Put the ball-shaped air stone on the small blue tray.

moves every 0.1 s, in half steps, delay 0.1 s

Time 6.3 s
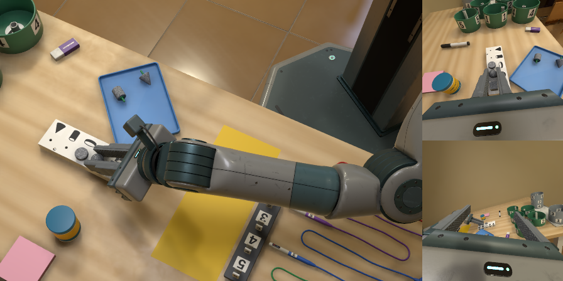C563 R455658468457508410420542542128e523721560 L450730357431564534544500590022e581701332

L504462501
L505452505
L514444516500500498500
L526440530499500496500
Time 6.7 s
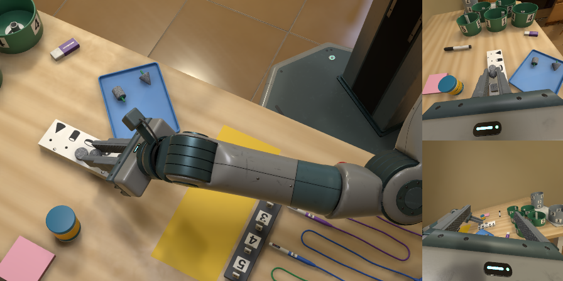C563 R455658468457508410420542542128e523721560 L450723358431564534544500590022e580698330

L541446550497500494500
L555458566495500491500e507498495
L566476578495502489500
L569494582495502489500
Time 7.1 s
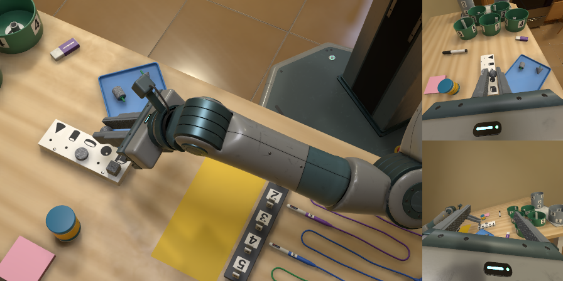C563 R455658468457508410420542542128e523721560 L458715368434568532544501590022e582697329

L569514582495502489500
L566532578497500490500
L556544564497500490500
L542550548497500492500
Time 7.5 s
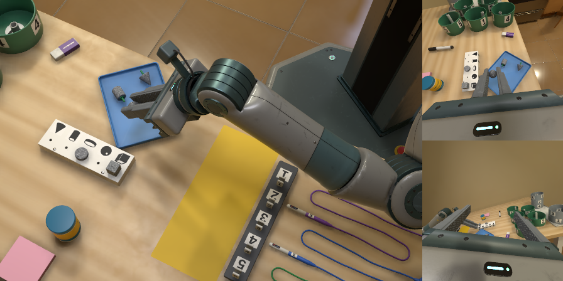C563 R455658468457508410420542542128e523721560 L469720381438572530544500590022e585701330

L526548530
L514540516
L507526507
hold
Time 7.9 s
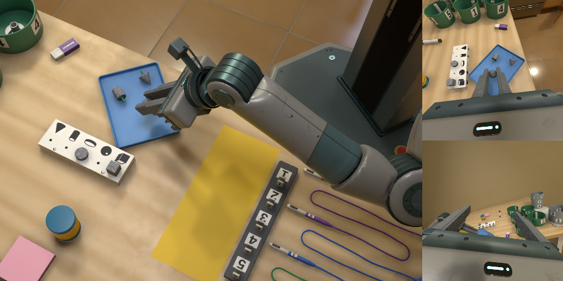C563 R455658468457508410420542542128e523721560 L473727385440574530544500590022e587705332

hold
hold
L500508500500500500509
L500520500
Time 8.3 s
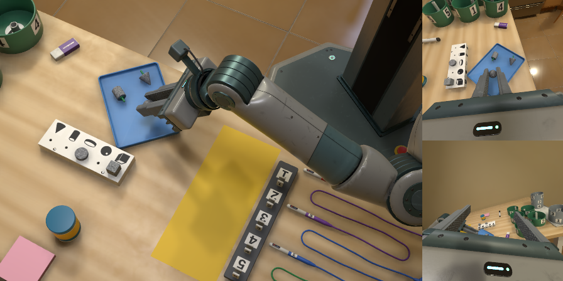C563 R455658468457508410420542542128e523721560 L473728385440574530544500590022e587705332

L500524500
L498520500500500500509
L496512501
L493506505
